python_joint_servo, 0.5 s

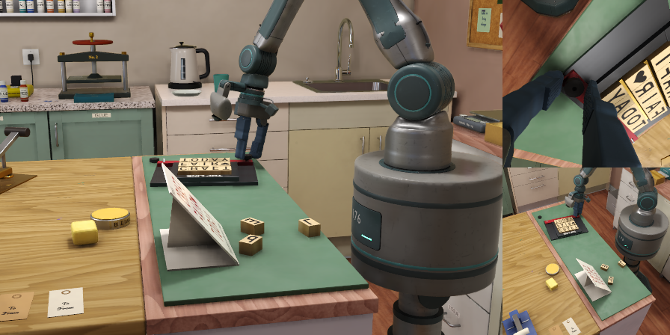R joints 49 25 124 24 28 0, 367 -313 51, 20 7 -98, 92 34 21, 34. Torso joints 221. Base. Camera 817 1267 429, -28 -93 -24, -96 29 0
arm.servo_j([0.855, 0.444, 2.160, 0.422, 0.493, -0.007])
arm.gripper.move(0.034)
torso.move(0.221)
base.move(0.000, 0.000, 0.000)

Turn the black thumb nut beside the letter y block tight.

arm.servo_j([0.839, 0.507, 2.037, 0.221, 0.756, -0.981])
